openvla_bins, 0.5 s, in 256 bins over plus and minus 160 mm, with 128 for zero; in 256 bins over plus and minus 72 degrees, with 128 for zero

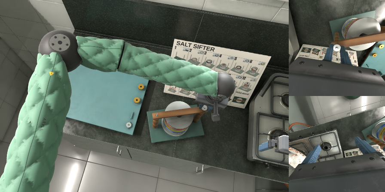R 465 194 767, 0 38 93, -97 -22 9, 110. L 250 46 923, 0 38 93, -96 -27 11, 23. Camera 1088, 0 -38 -93

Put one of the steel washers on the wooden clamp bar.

128 128 128 128 128 128 255 129 132 137 128 128 128 2
